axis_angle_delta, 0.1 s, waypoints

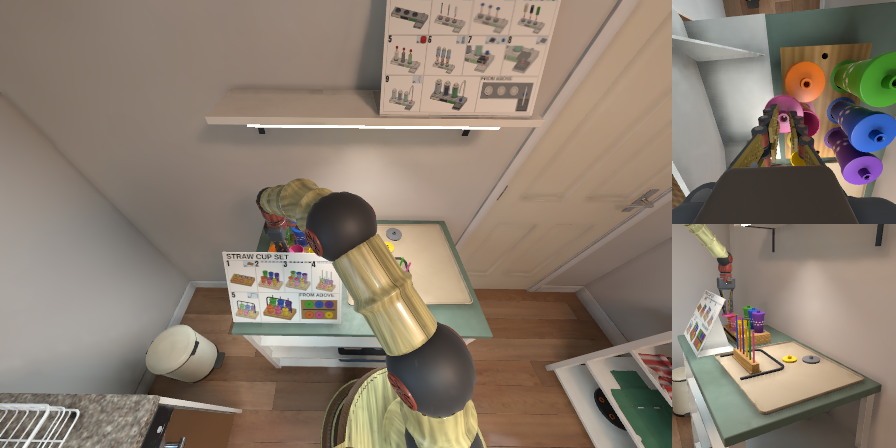R 574 401 167, -1 -1 -100, 100 -4 -1, 15. Base. Camera 57 198 915, 67 0 -75, 1 -100 0

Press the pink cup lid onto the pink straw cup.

position: 0.8 -1.3 -0.4; rotation: -0.01 -1.00 0.00 4.9; gripper: 0.0
base: 0.0 0.0 0.0
